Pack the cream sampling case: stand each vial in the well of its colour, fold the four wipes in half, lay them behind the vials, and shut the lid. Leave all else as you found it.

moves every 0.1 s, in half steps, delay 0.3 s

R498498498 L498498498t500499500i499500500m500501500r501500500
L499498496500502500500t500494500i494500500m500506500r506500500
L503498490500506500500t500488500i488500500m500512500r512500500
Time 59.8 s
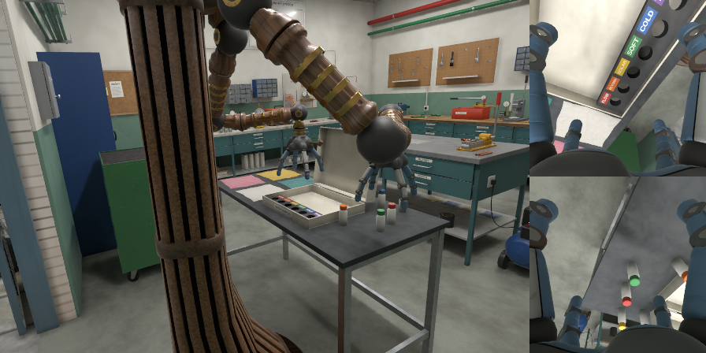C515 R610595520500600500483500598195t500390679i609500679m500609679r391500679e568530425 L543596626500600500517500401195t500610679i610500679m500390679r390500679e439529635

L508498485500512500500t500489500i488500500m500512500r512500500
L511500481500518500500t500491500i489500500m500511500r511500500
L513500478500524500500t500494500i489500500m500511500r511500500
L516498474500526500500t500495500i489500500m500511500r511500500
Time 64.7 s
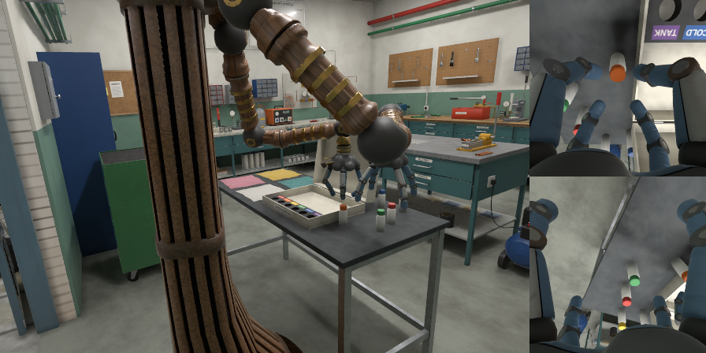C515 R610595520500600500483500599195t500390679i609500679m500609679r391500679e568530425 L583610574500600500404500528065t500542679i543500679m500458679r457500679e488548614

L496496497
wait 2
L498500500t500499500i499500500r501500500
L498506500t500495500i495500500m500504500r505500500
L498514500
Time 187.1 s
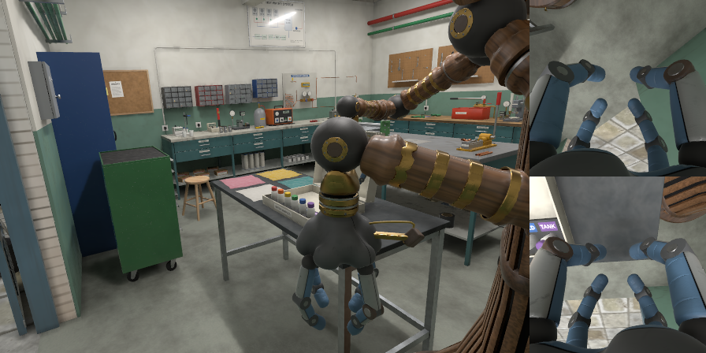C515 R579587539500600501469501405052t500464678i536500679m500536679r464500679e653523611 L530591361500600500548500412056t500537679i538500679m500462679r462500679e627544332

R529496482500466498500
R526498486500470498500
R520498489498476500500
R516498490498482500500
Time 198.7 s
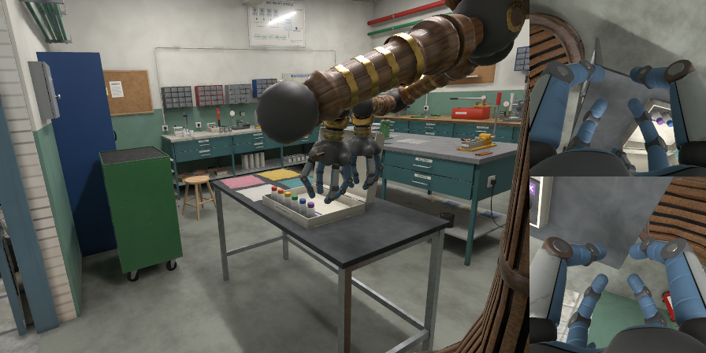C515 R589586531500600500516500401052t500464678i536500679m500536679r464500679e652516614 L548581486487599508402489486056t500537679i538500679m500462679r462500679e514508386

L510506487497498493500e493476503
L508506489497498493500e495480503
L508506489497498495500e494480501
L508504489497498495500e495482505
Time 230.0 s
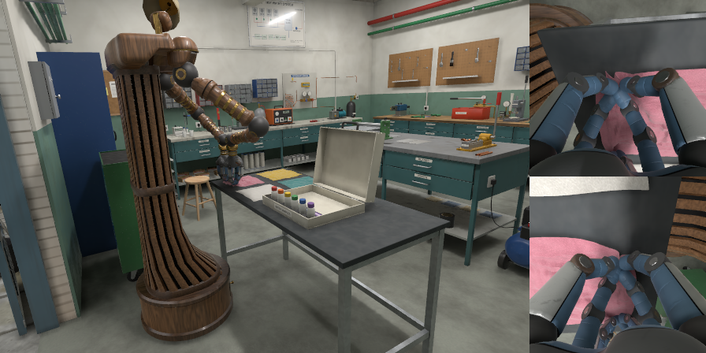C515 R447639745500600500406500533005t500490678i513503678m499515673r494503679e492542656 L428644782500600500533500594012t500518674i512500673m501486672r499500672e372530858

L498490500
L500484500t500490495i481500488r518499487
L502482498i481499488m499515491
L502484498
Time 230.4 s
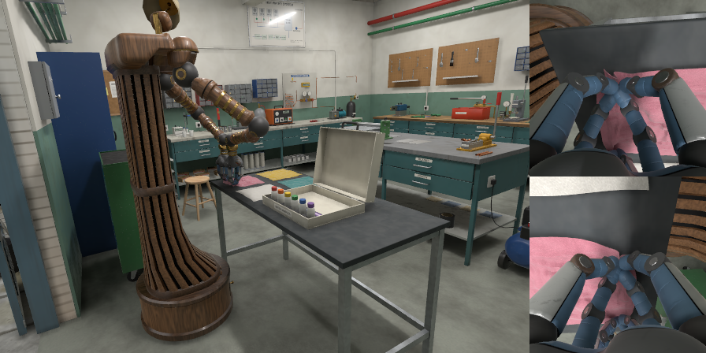C515 R447639745500600500406500533005t500490678i513503678m499515673r494503679e492542656 L428643782500600500533500594008t500515673i513501674m501487672r499501673e372530858

L500488500t500507505i505499505m499492506r494499506
Lt500505505i503500505m499494506r495499506
Lt500503504m499496505r498499506
Lt500498502i497500501m500501502r500499503
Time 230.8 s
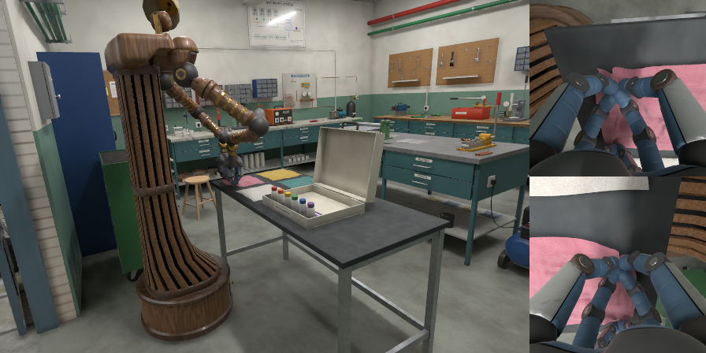C515 R447639745500600500406500533005t500490678i513503678m499515673r494503679e492542656 L429640782500600500533500594009t500515674i513500674m501487673r499501673e372528859

Lt500495500i495500500m500504500r500500499
Lt500495500i494500500m500505500r500500498
L498498498t500494500i494500500m500506500
Lt500495500i494500500m500506500
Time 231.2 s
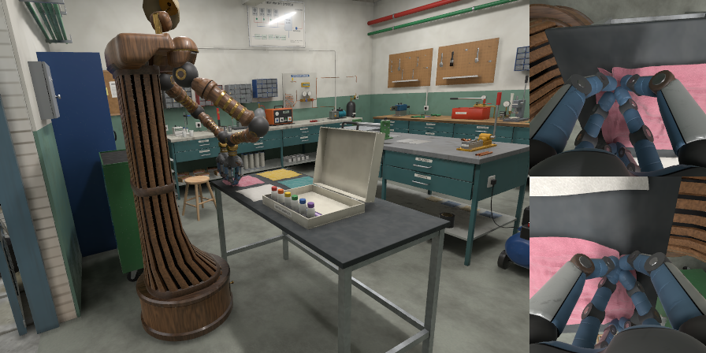C515 R447639745500600500406500533005t500490678i513503678m499515673r494503679e492542656 L428639783500600500533500594017t500519679i515500679m500482679r495500681e372528859

Li498500500r499500500
Lt500510504i506500503m500491503r484500506
Lt500538509i558500510m500458508r437500511
Lt500573505i609500495m500428505r388500495
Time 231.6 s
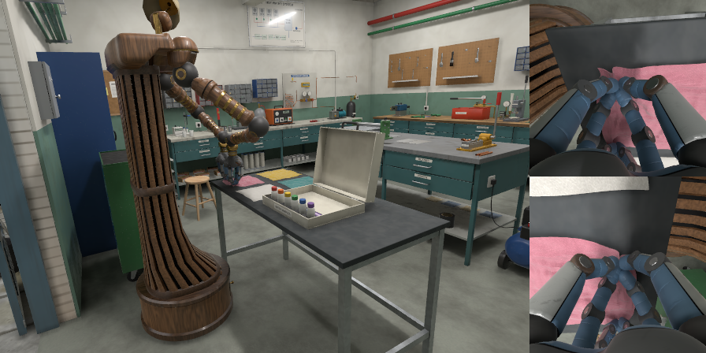C515 R447639745500600500406500533005t500490678i513503678m499515673r494503679e492542656 L428639783500600500533500594010t500515680i510500681m500485681r493500680e372528859

Lt500574498i618500479m500417495r384500477
Lt500552493i582500471m500440491r420500471
Lt500529492i542500476r460500475
Lt500515495m500487495
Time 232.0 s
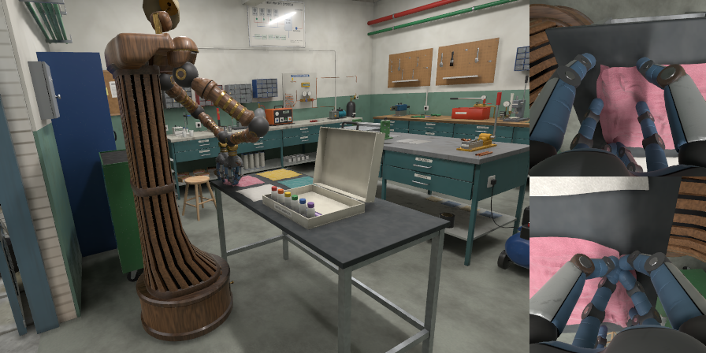C515 R447639745500600500406500533005t500490678i513503678m499515673r494503679e492542656 L428639783500600500533500594109t500566689i581500690m500437689r416500689e372528859

Lt500509497i510500492r492500493
Lt500505498r495500496
hold
Lt500494500m500503500
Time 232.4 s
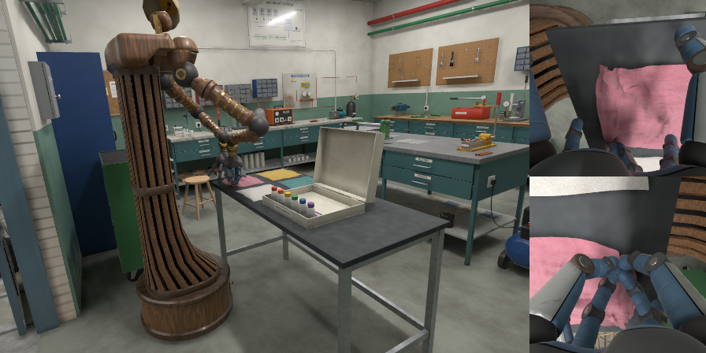C515 R447639745500600500406500533005t500490678i513503678m499515673r494503679e492542656 L428639783500600500533500594195t500608680i642500661m500392680r358500661e372528859

Lt500488500m500508500
Lt500487500m500512500
Lt500490500m500511500
Lt500494500m500511500
Lt500495500m500511500
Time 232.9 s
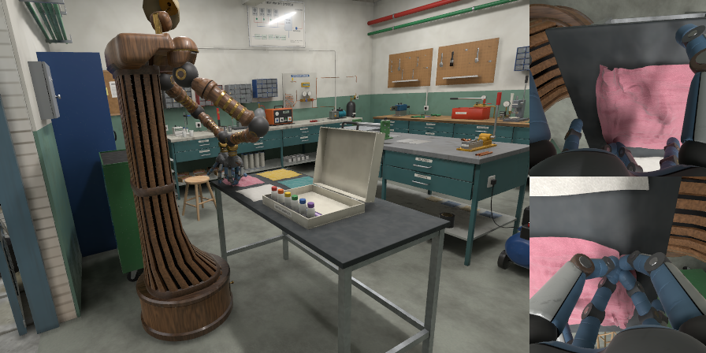C515 R447639745500600500406500533005t500490678i513503678m499515673r494503679e492542656 L428639783500600500533500594191t500605679i645500658m500394679r354500658e372528859

Lt500495500m500511500
Lt500494500m500511500
Lt500493500m500511500
Lt500492500m500512500
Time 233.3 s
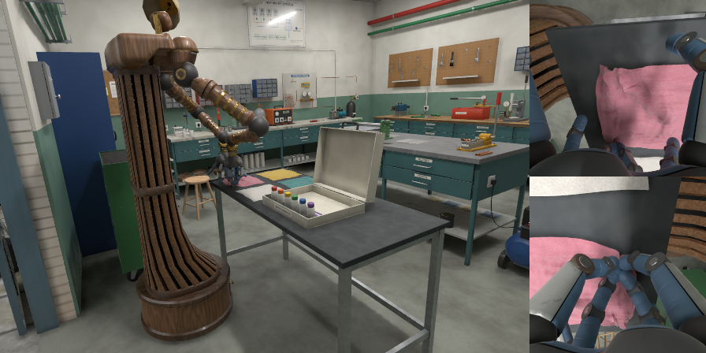C515 R447639745500600500406500533005t500490678i513503678m499515673r494503679e492542656 L428639783500600500533500594166t500594679i646500658m500409679r354500658e372528859

Lt500492500m500512500
Lt500492500m500512500
Lt500492500m500512500
Lt500492500m500512500
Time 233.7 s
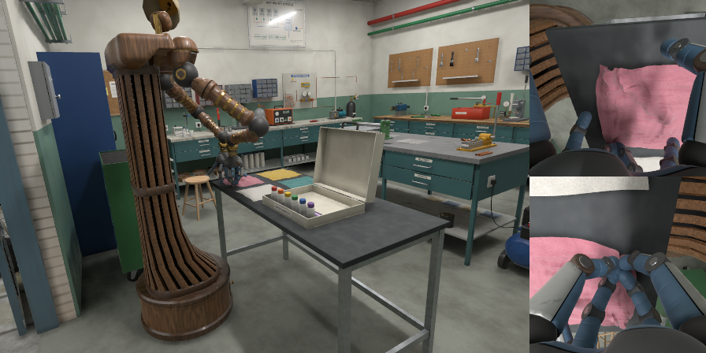C515 R447639745500600500406500533005t500490678i513503678m499515673r494503679e492542656 L428639783500600500533500594141t500584679i646500658m500424679r354500658e372528859

Lt500492500m500512500
Lt500492500m500512500
Lt500489500m500512500
Lt500488500m500513500
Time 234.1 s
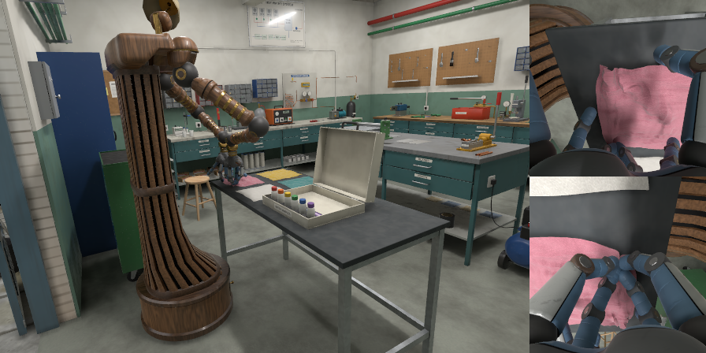C515 R447639745500600500406500533005t500490678i513503678m499515673r494503679e492542656 L428639783500600500533500594120t500575679i646500658m500436679r354500658e372528859

Lt500488500m500513500
Lt500487500m500513500
Lt500487500m500513500
Lt500487500m500506500
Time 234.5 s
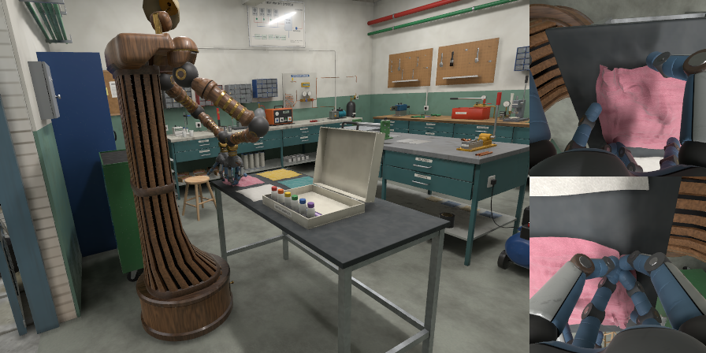C515 R447639745500600500406500533005t500490678i513503678m499515673r494503679e492542656 L428639783500600500533500594094t500563679i646500658m500450679r354500658e372528859

Lt500487500m500506500
Lt500487499m500504499
Lt500496499m500503499
Lt500495497i499500501m500511496r502500502
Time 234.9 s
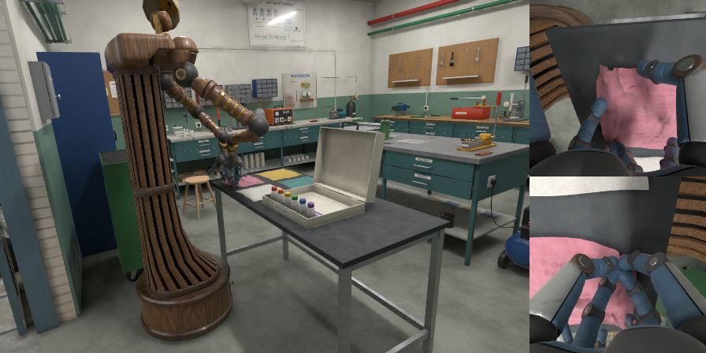C515 R447639745500600500406500533005t500490678i513503678m499515673r494503679e492542656 L428639783500600500533500594064t500547679i646500658m500464679r354500658e372528859

Lt500498500i500500499m500501500r500501500
Lt500497501
Lr499500499
Lm499500500
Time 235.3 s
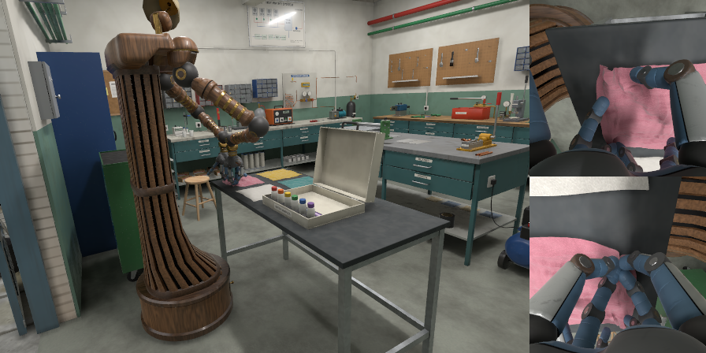C515 R447639745500600500406500533005t500490678i513503678m499515673r494503679e492542656 L428639783500600500533500594049t500537678i646500658m500469678r354500658e372528859

Lt500493496i502500498m500511495r501500500
Lt500497500i505500495m500499501r498500498
Lt500496498i505500496m500504498r499500499
Lt500494498i501500499m500508497r501500500
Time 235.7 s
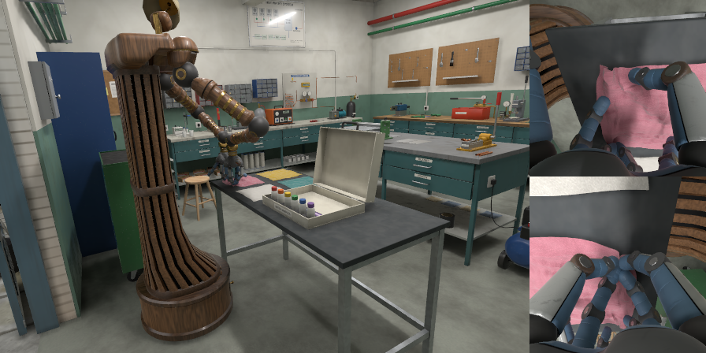C515 R447639745500600500406500533005t500490678i513503678m499515673r494503679e492542656 L428639783500600500533500594045t500534679i641500662m500469678r356500659e372528859

Lt500501501i505500496m500496501r495500496
L496500497i505500496r495500496
Li505500496
L498498498i504500496
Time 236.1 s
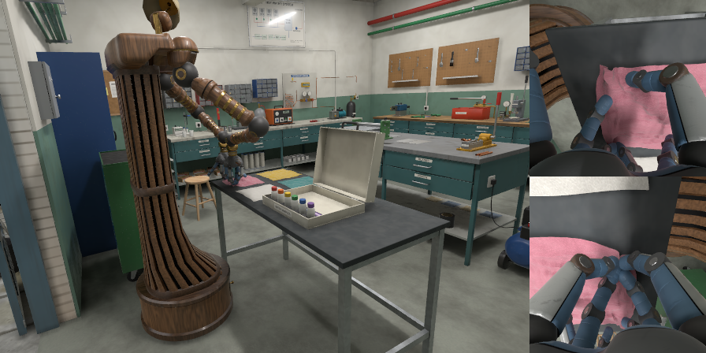C515 R447639745500600500406500533005t500490678i513503678m499515673r494503679e492542656 L428639783500600500533500594031t500527676i640500663m500477675r360500663e372528859

L498498498
Li502500498
Li504500496
hold
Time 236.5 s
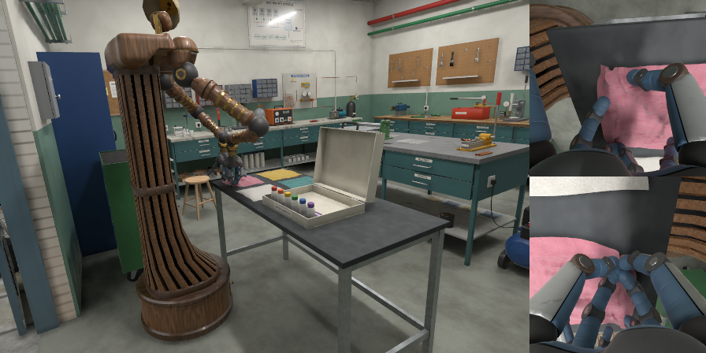C515 R447639745500600500406500533005t500490678i513503678m499515673r494503679e492542656 L428639782500600500533500594043t500531679i643500660m500469678r354500658e371528859

L498498498
hold
Li503500497
L496500497
hold
Li503500497
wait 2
